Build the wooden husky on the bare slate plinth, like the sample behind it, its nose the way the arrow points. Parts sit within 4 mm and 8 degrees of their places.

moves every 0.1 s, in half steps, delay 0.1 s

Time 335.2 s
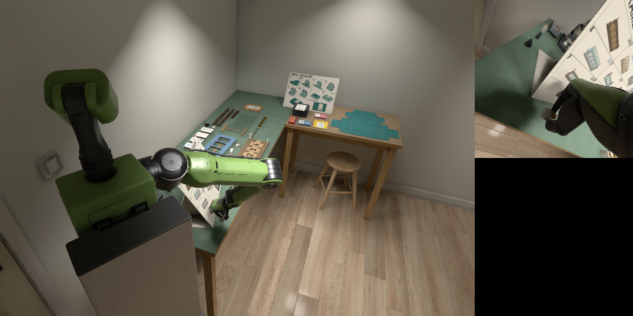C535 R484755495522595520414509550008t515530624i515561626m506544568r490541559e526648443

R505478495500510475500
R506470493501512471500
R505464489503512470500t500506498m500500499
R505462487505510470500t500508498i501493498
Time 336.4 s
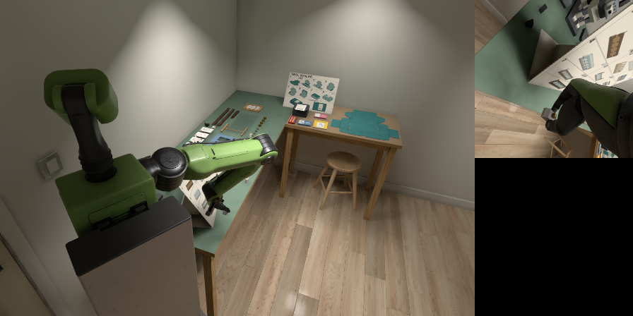C535 R488738490563575520434537565008t515530624i516561626m506545564r490543556e521634459

Rm500499503
hold
R500496500e500496500
R500484500e500484500
R500466498e499466504
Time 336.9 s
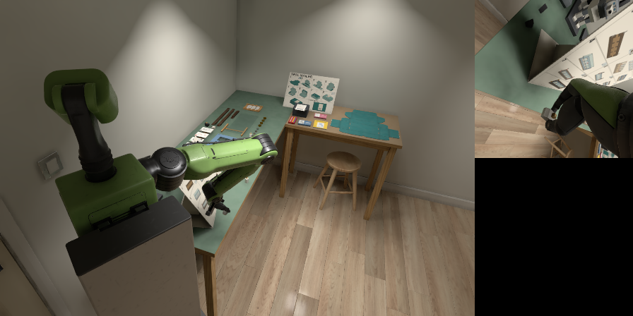C535 R488737490563575520434537565007t516530624i516561626m507544567r490542558e521633460

R500452498e490446516
R500442498e480432532
R500444500e483438527
R500448500e493448511
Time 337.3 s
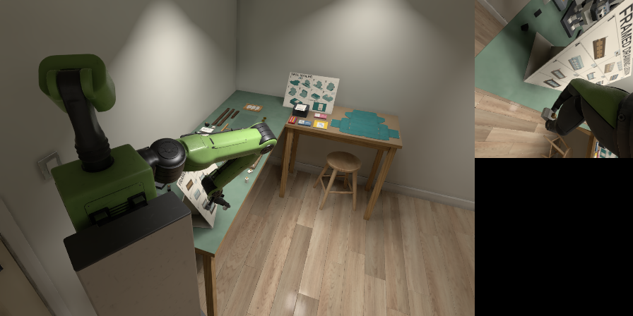C535 R488728489563575520435538566007t516530624i516561626m507544567r490542558e519623463

R502452499e500454502
R502454499e506460493
R502464499e524482461
R502482500e521498464
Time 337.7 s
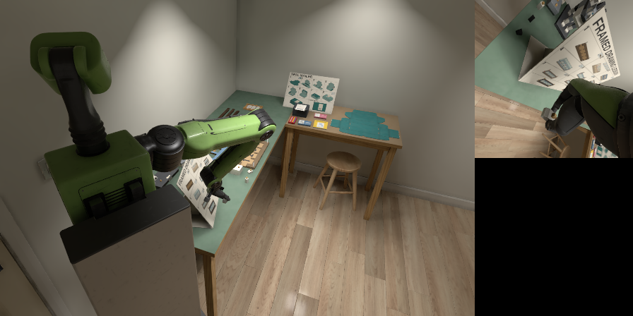C535 R488718489563575519435538566007t516530624i516561626m507544567r490542558e518613464

Re508504485
hold
R498500501
hold
